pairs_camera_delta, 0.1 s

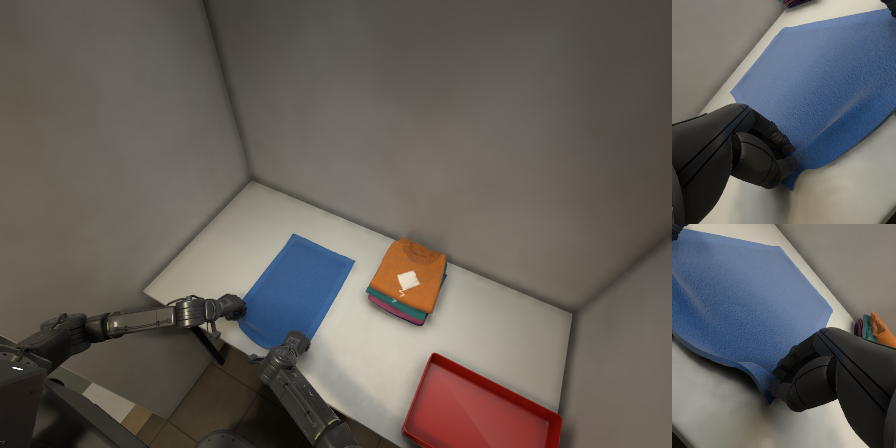R -123 368 1049, 2 60 80, 30 -77 56, 1, tips 15 36 102, 19 50 106, 3 49 105, -11 44 103, -23 45 92. L -305 288 1115, 3 60 80, -66 61 -44, 1, tips 14 -36 102, 17 -50 105, 3 -48 105, -10 -44 102, -24 -46 92. Base. Camera 1069, -1 -62 -78

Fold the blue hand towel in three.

R: position x=+2 y=-15 z=-12 rotation rx=+0.7 ry=+0.3 rz=-0.3 grip=-1 thumb thumb_x=+0 thumb_y=+16 thumb_z=-7 index index_x=-1 index_y=-13 index_z=-5 middle middle_x=+0 middle_y=-5 middle_z=-2 ring ring_x=+0 ring_y=+0 ring_z=+0 little little_x=+0 little_y=+0 little_z=+0 | L: position x=+2 y=-16 z=-11 rotation rx=+0.8 ry=+0.4 rz=-0.3 grip=-1 thumb thumb_x=+1 thumb_y=-15 thumb_z=-7 index index_x=-1 index_y=+13 index_z=-5 middle middle_x=+0 middle_y=+4 middle_z=-2 ring ring_x=+0 ring_y=+0 ring_z=+0 little little_x=+0 little_y=+0 little_z=+0
